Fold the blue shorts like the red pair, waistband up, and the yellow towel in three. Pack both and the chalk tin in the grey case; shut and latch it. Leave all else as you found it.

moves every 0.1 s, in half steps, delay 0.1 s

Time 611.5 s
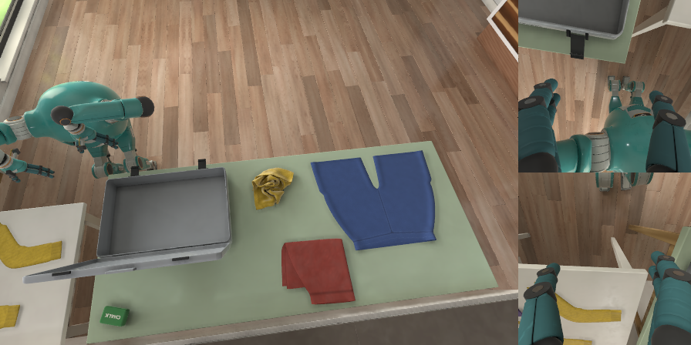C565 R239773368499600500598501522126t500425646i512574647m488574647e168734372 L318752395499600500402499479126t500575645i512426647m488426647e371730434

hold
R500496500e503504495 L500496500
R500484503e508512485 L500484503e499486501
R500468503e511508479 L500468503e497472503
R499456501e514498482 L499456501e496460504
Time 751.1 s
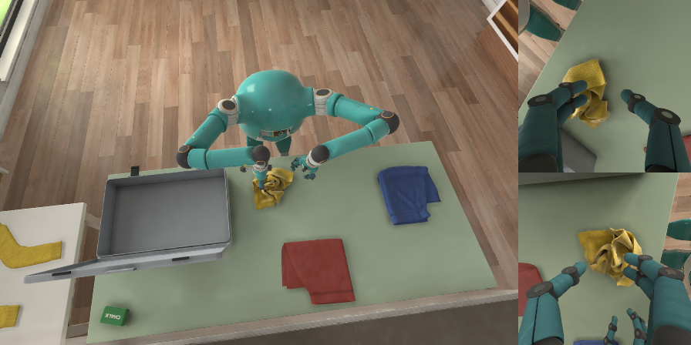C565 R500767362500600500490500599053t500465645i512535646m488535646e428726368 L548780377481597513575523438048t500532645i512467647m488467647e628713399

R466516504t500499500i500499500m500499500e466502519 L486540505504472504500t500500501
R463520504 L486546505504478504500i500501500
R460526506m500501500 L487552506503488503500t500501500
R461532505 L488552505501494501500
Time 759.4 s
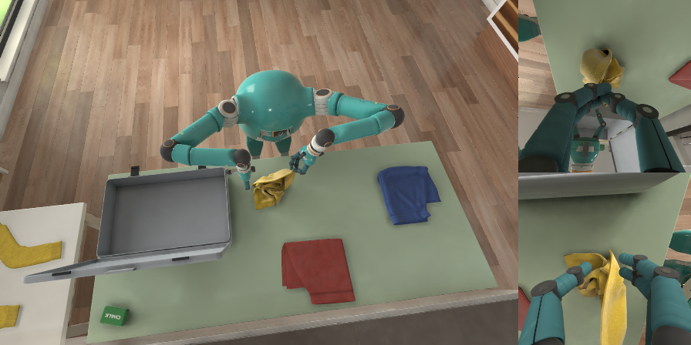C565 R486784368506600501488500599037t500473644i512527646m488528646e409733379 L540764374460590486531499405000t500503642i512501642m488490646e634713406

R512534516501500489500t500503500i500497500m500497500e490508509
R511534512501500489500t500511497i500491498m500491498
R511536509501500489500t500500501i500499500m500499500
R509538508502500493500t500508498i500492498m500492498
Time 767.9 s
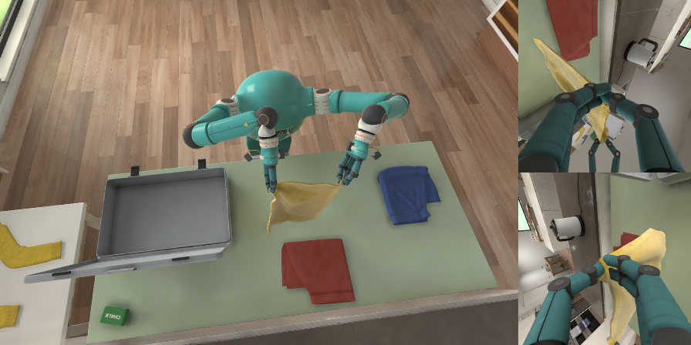C565 R511700325509567426492575566000t500494642i512506644m488508645e442699376 L572703333466560428508425434000t500503642i512501642m488491646e639707418

R507464481487500498500 L505456479487500498500
R505470482490500498500 L504462480490500498500
R504476486492500500500 L502468485492500500500
R502482490493500498500 L503476489493500501500
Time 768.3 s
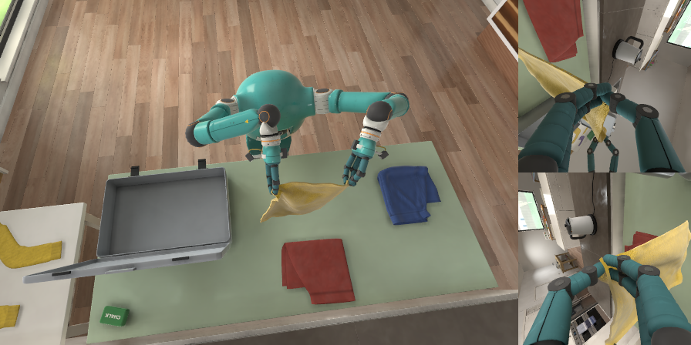C565 R512692320510560420492580559000t500494642i512506644m488508645e445697377 L574693328467554423507420441000t500503642i512501642m488491646e636705416

R502490496496500498500 L503488495
hold
hold
L499500501
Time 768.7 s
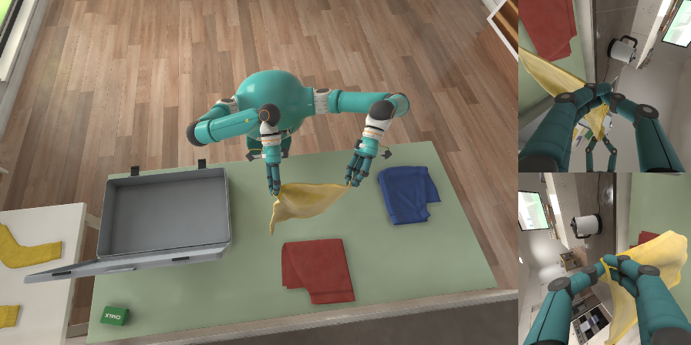C565 R513689319510557419493582557000t500494642i512506644m488508645e445697377 L574690326467552421507418443000t500503642i512501642m488491646e635704416

hold
L500500500
hold
hold
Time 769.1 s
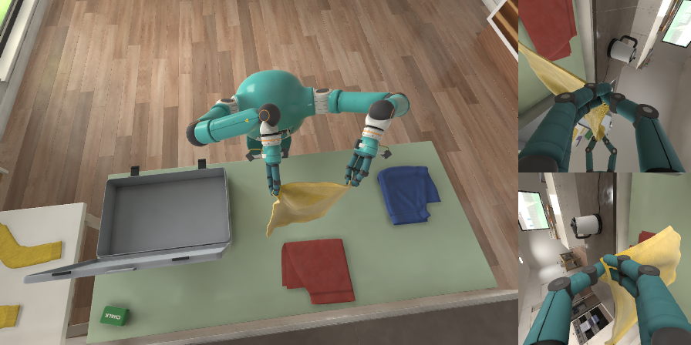C565 R513689319510557418493582557000t500494642i512506644m488508645e445697377 L574690326467552421507418443000t500503642i512501642m488491646e635704416

hold
hold
hold
hold
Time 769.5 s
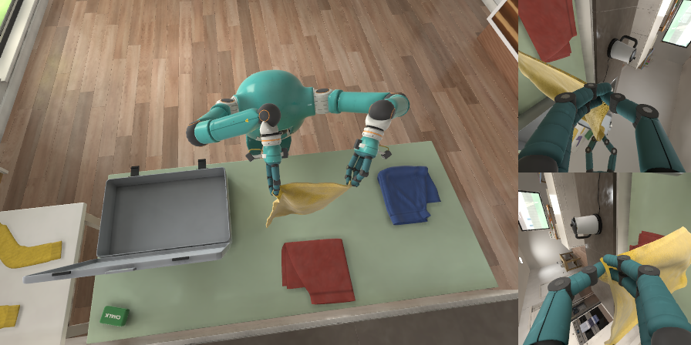C565 R513690319510557418493582557000t500494642i512506644m488508645e445697377 L574690326467552421507418443000t500503642i512501642m488491646e635704416

hold
hold
hold
hold
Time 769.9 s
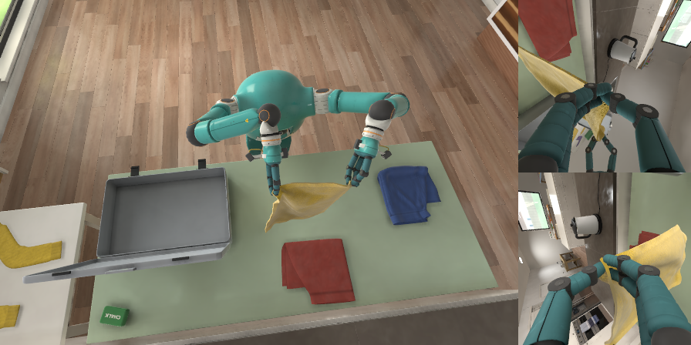C565 R513690319510557419493582557000t500494642i512506644m488508645e445697377 L574690326467552421507418443000t500503642i512501642m488491646e635704416

hold
hold
hold
hold
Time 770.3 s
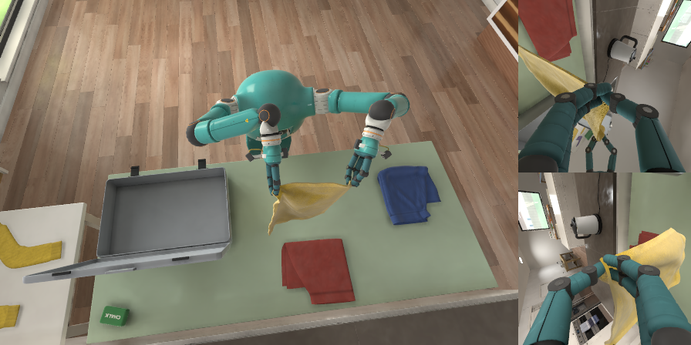C565 R513690319510557418493582557000t500494642i512506644m488508645e445697377 L574690326467552421507418443000t500503642i512501642m488491646e635704416

hold
hold
hold
hold
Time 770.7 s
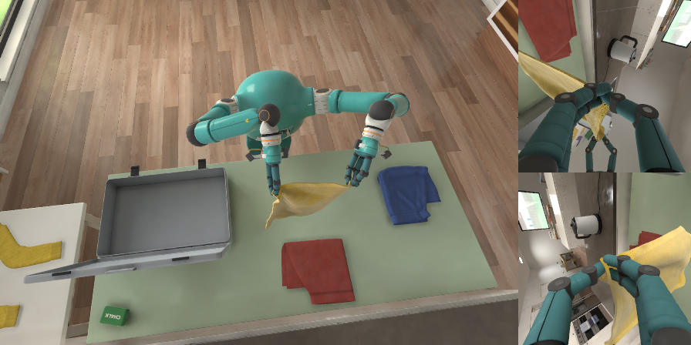C565 R513690319510557418493582557000t500494642i512506644m488508645e445697377 L574690326467552421507418443000t500503642i512501642m488491646e635704416

hold
hold
hold
hold
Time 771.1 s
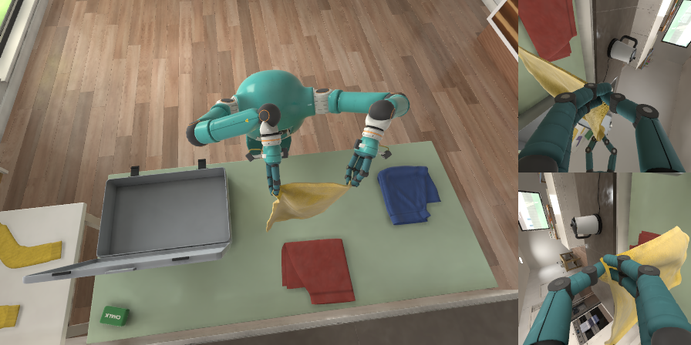C565 R513690319510557418493582557000t500494642i512506644m488508645e445697377 L574690326467552421507418443000t500503642i512501642m488491646e635704416

hold
hold
hold
hold
